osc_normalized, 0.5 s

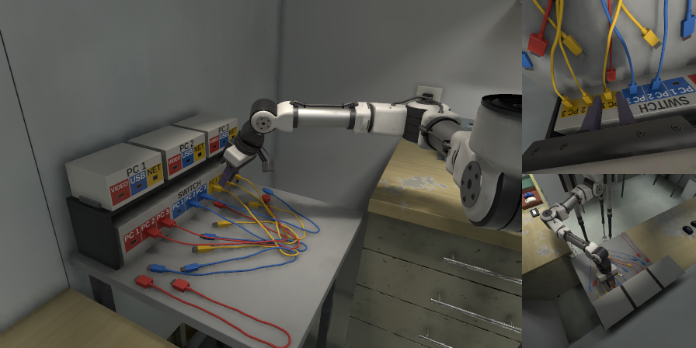R 851 -98 85, 48 9 -87, -19 98 0, 25. Base. Camera 250 507 502, 56 -71 -43, -77 -63 3

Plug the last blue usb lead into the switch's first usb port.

[-0.284, 0.556, 0.054, -0.001, -0.009, 0.179, 0.50, 0.000, 0.000, 0.000]
